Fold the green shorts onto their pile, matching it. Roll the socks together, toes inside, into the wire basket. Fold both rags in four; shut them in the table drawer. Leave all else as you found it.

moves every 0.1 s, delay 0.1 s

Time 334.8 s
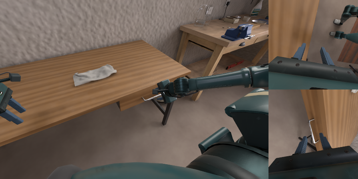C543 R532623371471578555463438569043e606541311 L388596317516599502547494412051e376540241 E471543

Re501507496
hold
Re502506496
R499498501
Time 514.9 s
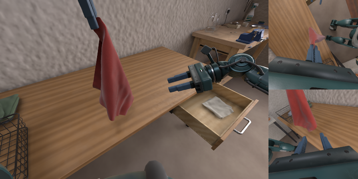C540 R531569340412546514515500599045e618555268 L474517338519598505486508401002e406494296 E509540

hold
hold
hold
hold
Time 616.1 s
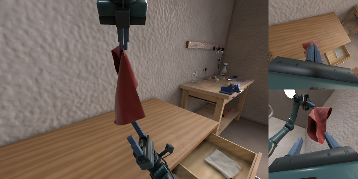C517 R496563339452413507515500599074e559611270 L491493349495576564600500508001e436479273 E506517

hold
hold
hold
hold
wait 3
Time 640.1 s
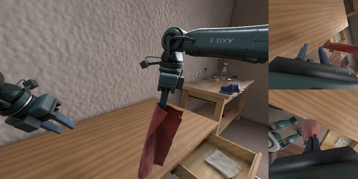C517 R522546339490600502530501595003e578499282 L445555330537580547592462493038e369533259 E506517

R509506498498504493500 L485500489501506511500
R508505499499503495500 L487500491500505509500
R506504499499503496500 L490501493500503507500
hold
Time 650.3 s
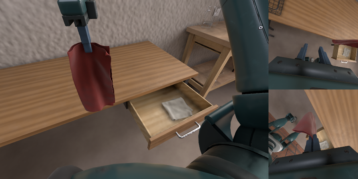C543 R465539338500600500488500599003e538487320 L393545277497585553588477542038e374525180 E471543

R525504501500512500500
R526504502500512500500
R526505503499512500500
R525505503499512500500e523498496
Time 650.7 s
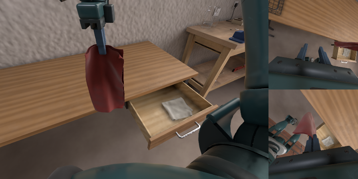C543 R475541338500600500506500600003e549487320 L393545277497585553588477542038e374525180 E471543

R524506503500513500500e522498495
R524505503500513500500
R524506504500512499500
R524507505500512499500
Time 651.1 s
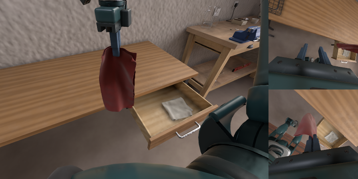C543 R486543340499600500524500597003e559487319 L393545277497585553588477542038e374525180 E471543

R524506505500512500500e522508500
R524506505500512500500e524513503
R523507506500512500500e522513502
R523508506500512500500e521514502
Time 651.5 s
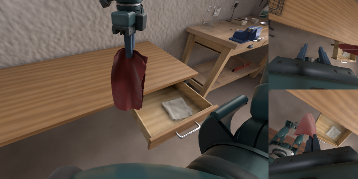C543 R496546342500600500540500592003e569490319 L393545277497585553588477542038e374525180 E471543

R523507507500512499500e521516502
R523507508500511499500
R523507508500510500500
R523507508500510500500
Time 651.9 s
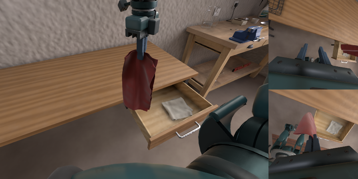C543 R506549344500600500555500583003e577496320 L393545277497585553588477542038e374525180 E471543

R523507508500510500500
R523508509500509500500e519518500
R523508509500509500500
R523509509500509500500
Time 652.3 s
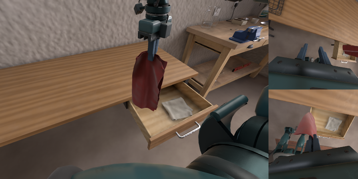C543 R515552348500600500566500575003e585502319 L393545277497585553588477542038e374525180 E471543

R522509508500509500500
R522510508500509499500
R522511509500509500500
R521511510500510500500
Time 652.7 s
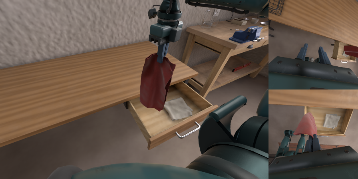C543 R525556352500600500575500566003e592508317 L393545277497585553588477542038e374525180 E471543

R521512510500510500500e513519497
R520513509500510500500
R519516509500509500500
R517517509500507499500
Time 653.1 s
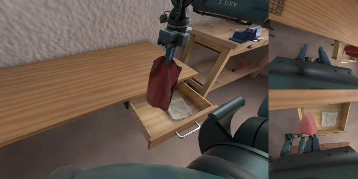C543 R534561355500600500584501554003e598515315 L393545277497585553588477542038e374525180 E471543

R515518508500505499500
R514520508500503500500e508516497
R513521507501502500500
R512522506500502500500
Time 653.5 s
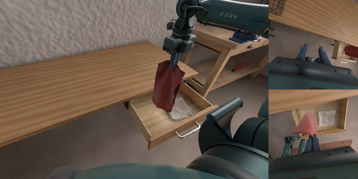C543 R541569359500600500588500548003e601521314 L393545277497585553588477542038e374525180 E471543

R510522506500502500500
R509523505500502500500
R507519504501502500500
R505514503
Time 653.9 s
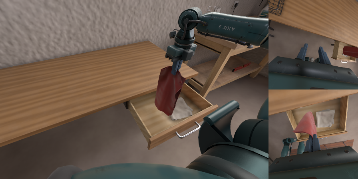C543 R545578361500600500589500545003e603525313 L393545277497585553588477542038e374525180 E471543

R502507501500501500500
R501502500
hold
hold
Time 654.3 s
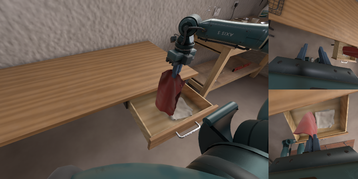C543 R547582362500600500590500544003e604527313 L393545277497585553588477542038e374525180 E471543

hold
hold
hold
hold
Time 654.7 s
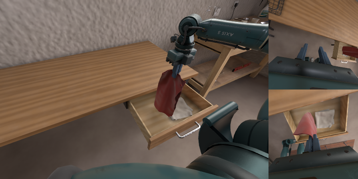C543 R547582362500600500590500544003e604527313 L393545277497585553588477542038e374525180 E471543

hold
hold
hold
hold
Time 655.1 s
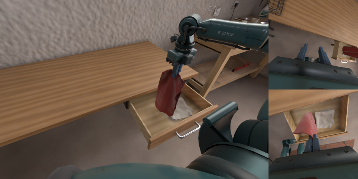C543 R547582362500600500590500544003e604527313 L393545277497585553588477542038e374525180 E471543

hold
R500503499
R500506498
R501509496
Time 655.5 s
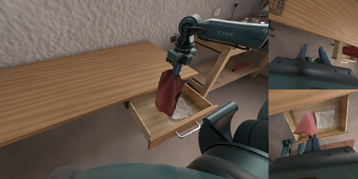C543 R547582362500600500590500544003e604527313 L393545277497585553588477542038e374525180 E471543

R500511494500500501500
R498512494
R497512495
R495511496501500499500
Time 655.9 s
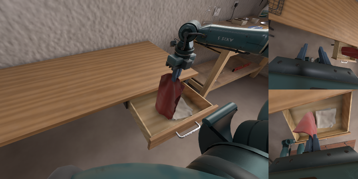C543 R546587360500600500590500544003e605529312 L393545277497585553588477542038e374525180 E471543

R493510496502500498500e497503504
R491509495502500497500e495502506
R491508495501500497500e494502507
R490507495501500497500e492499508
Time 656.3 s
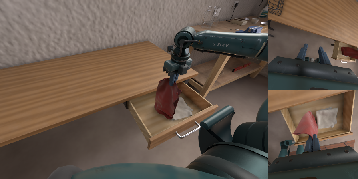C543 R544591358502600502590497544003e604530313 L393545277496585553588477542038e374525180 E471543

R490507495501501498500
R490507495501500498500
R491508495501500498500
R491509495
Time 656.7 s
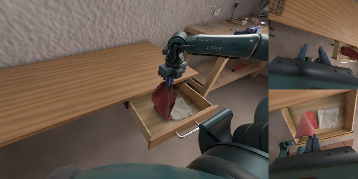C543 R540594356506600503589493544003e601529316 L393545277497585553588477542038e374525180 E471543

R491509495
R491509496501500499500
R491509495
R491509495
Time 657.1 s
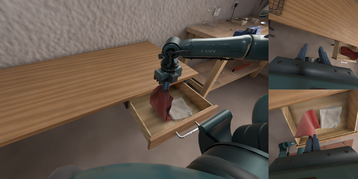C543 R536598354508600504589491544003e598529319 L393545277496585553588477542038e374525180 E471543

R491509495
R491509496500500499500
R491509496
R491509495501500499500
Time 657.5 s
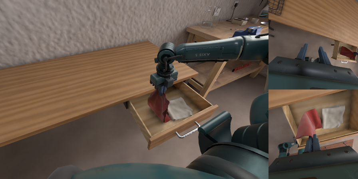C543 R532602352509600504589490544003e595528321 L393545277496585553588477542038e374525180 E471543

R491509495
R491509495
R491509496
R491509496
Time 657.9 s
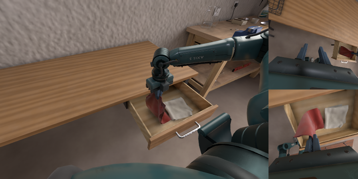C543 R528606350509599505589489544003e591528324 L393545277497585553588477542038e374525180 E471543

R491509496
R491510495
R491509495e490498506
R491509495500500501500
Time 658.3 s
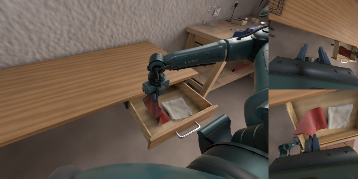C543 R524610348509599505589489544003e588529327 L393545277497585553588477542038e374525180 E471543

R490509495
R491510495499501501500
R491510496
R491509496499500501500
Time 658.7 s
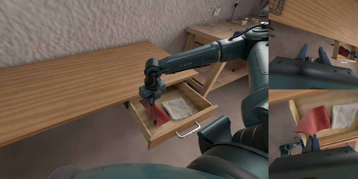C543 R520614345508600505589490544003e584529329 L393545277497585553588477542038e374525180 E471543

R491509495
R491510495500500501500
R491510496500500501500
R491510496499500502500
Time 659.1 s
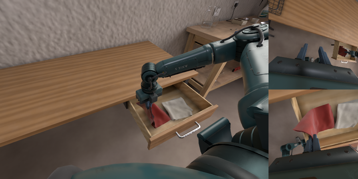C543 R517618344507600504589492544003e580530331 L393545277497585553588477542038e374525180 E471543

R491510496498500503500
R491511495498500504500
R491510495498500504500
R493508496499500504500
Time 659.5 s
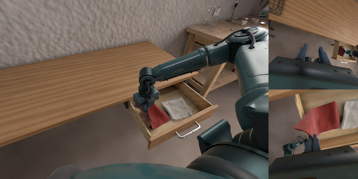C543 R513622342503600502590496544003e578533332 L393545277497585553588477542038e374525180 E471543

R495506498499500503500
R497503499
hold
hold
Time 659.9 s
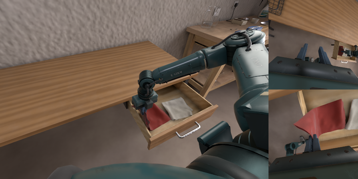C543 R510625340499600500590501545003e577534333 L393545277497585553588477542038e374525180 E471543

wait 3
R502500501499500501500
R505501503498500503500
R507501504497501505500
R509501505497501506500
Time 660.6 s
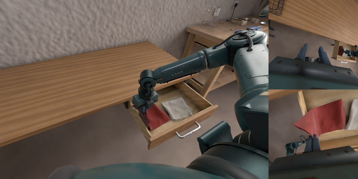C543 R511625341498600499589503545003e579535332 L393545277497585553588477542038e374525180 E471543

R510502506497500507500
R510503506496500507500
R510503506496500507500
R510502506496500507500
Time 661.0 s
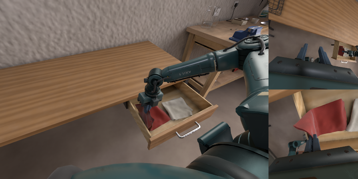C543 R515626343488599494589513544003e586536328 L393545277497585553588477542038e374525180 E471543

R509502506496500507500
R509503506497500506500
R509505506497500506500
R510505506497500506500
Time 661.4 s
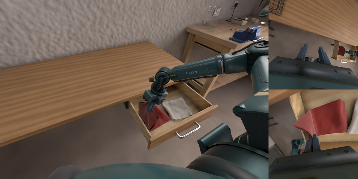C543 R519627346479597489587524543003e592538325 L393545277497585553588477542038e374525180 E471543

R510505506497500507500
R509505506497500507500
R508506505497500506500
R509506505497500506500
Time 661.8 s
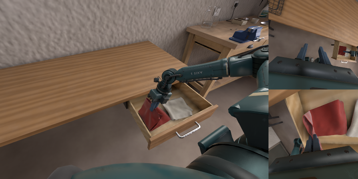C543 R523629348470594484585534541003e595540322 L393545277497585553588477542038e374525180 E471543

R509506506497500506500
R509506506497500505500
R509507505497500504500
R509507505498500504500
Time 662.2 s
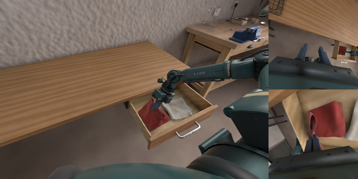C543 R527632351463591480582542540003e597542320 L393545277497585553588477542038e374525180 E471543

R508508505498500505500
R508508505498500505500
R508508505498500504500
R508508505498500504500
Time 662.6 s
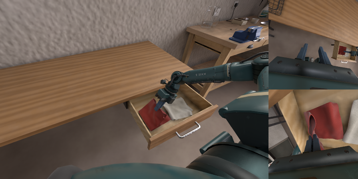C543 R531635353457587477579549538003e597544320 L393545277497585553588477542038e374525180 E471543

R508508505498500504500
R507509504498500504500
R506507503498500503500
R504505503499500503500
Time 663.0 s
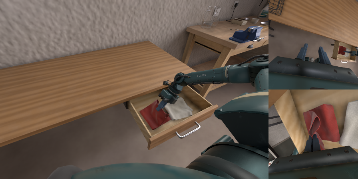C543 R534639355452584475576554537003e596546320 L393545277497585553588477542038e374525180 E471543

R502503502
hold
hold
hold
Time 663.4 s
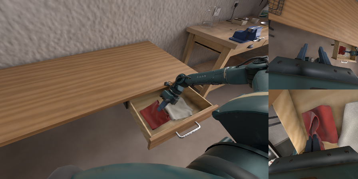C543 R535640355450583474574556536003e596548321 L393545277497585553588477542038e374525180 E471543

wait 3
R502501501499500500500
R503503502
R504505503
R505507504499501501500e496501502
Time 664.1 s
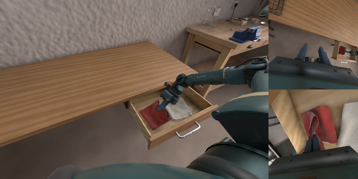C543 R536641356450583474574556536003e595548321 L393545277497585553588477542038e374525180 E471543

R506507504
R506508504
R506508504
R506507505499501500500
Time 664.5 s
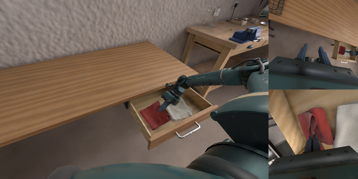C543 R539645358449582473574557534003e594550322 L393545277497585553588477542038e374525180 E471543

R506507505
R506508504
R505506503
R503504503499500501500
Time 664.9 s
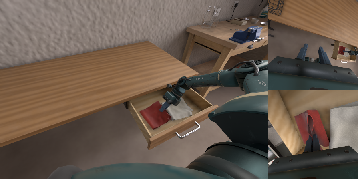C543 R541648359449582473575558533003e592552323 L393545277497585553588477542038e374525180 E471543

R502502502
hold
hold
hold
R500500500500500500521
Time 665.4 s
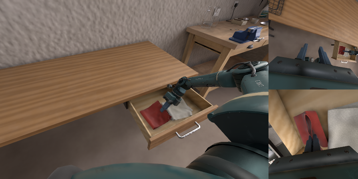C543 R542649360449581472574558533003e591553323 L393545277497585553588477542038e374525180 E471543

hold
hold
hold
hold
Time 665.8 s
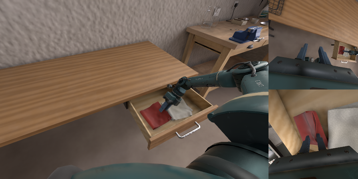C543 R542649360449581472574558533024e591553323 L393545277497585553588477542038e374525180 E471543

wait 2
R503499501
R507498503
R512496506
R515494507501500499500
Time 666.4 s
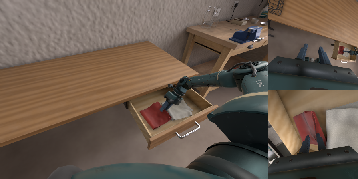C543 R544648361449581472574558533024e591553323 L393545277497585553588477542038e374525180 E471543

R515492508
R514490507501500499500
R514489507502499498500
R514488506502499497503
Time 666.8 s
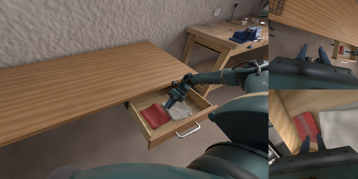C543 R550644364450582473575557534024e593552322 L393545277497585553588477542038e374525180 E471543

R512487504502499497500
R510485503502498498500
R507484502504497497500
R504483500505497496500
